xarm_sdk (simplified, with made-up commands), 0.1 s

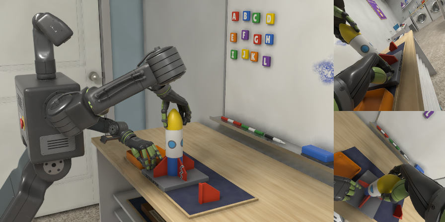R 454 -66 232, -1 0 -100, 98 18 -1, 57, tips 16 12 125, 21 85 125, 4 84 125, -12 78 121, -27 84 109. L 376 4 41, 19 -47 -86, -29 81 -51, 0, tips 14 -47 122, 22 -53 126, 4 -50 126, -12 -47 122, -28 -90 109. Base. Camera -184 -1321 643, 42 87 -25, 90 -44 -1
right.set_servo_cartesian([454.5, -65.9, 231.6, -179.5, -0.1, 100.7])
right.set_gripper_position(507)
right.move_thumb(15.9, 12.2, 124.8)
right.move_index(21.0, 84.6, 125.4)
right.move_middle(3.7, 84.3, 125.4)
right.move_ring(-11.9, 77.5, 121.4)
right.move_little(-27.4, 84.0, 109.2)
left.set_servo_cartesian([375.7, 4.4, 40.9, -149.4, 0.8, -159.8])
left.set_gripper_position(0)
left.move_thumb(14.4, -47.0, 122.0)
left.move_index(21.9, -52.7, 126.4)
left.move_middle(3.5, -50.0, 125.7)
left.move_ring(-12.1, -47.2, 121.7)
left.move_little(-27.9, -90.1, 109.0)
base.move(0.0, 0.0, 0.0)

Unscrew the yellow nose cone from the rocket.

right.set_servo_cartesian([455.1, -66.9, 232.5, -179.5, -0.1, 123.7])
right.set_gripper_position(377)
right.move_thumb(17.5, 35.5, 121.3)
right.move_index(21.0, 70.1, 124.3)
right.move_middle(4.7, 76.3, 124.4)
right.move_ring(-11.7, 77.4, 121.4)
right.move_little(-27.4, 83.0, 109.2)
left.set_servo_cartesian([375.2, 5.6, 32.0, -150.3, 0.6, -159.8])
left.move_thumb(15.8, -46.8, 122.4)
left.move_index(20.4, -43.2, 123.2)
left.move_middle(3.9, -47.5, 124.8)
left.move_ring(-12.1, -47.1, 121.7)
left.move_little(-27.7, -90.2, 109.0)
base.move(-0.1, 0.0, 0.0)
